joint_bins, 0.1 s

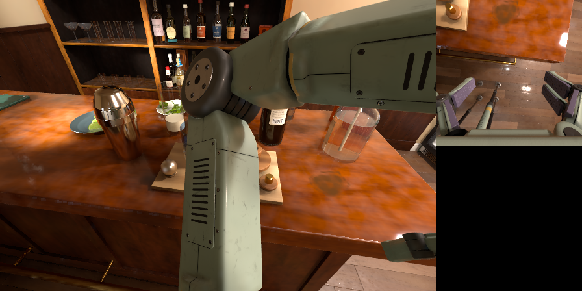R joints -13 123 40 122 50 115 -133, 372 -230 122, 32 -4 -95, 10 -99 7, 120. Torso joints 597. Base. Head 8 37. Camera 242 12 341, 79 11 -60, 14 -99 0

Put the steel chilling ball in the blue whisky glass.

106 128 119 133 127 128 143 255 129 128 128 128 128 128
